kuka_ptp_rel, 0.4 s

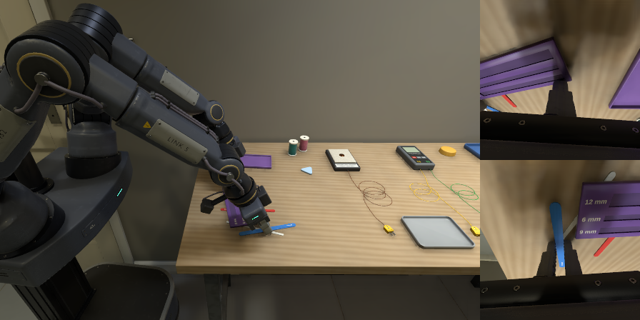R joints -24 55 -14 84 -12 21 3, 619 -41 15, 41 16 -90, -36 93 0, 11. L joints 128 -63 115 107 81 31 -65, 541 139 22, 44 -6 -90, 13 99 0, 0. Torso joints 514. Camera 614 -520 515, -10 84 -54, 99 12 0

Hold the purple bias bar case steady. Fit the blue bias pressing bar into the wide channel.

R: PTP_REL {A1 0.32, A2 -2.68, A3 1.63, A4 0.43, A5 -0.48, A6 2.34, A7 -2.15}
R: GRIP(0.0)
L: PTP_REL {A1 -0.05, A2 0.02, A3 0.00, A4 0.04, A5 0.01, A6 -0.02, A7 -0.01}
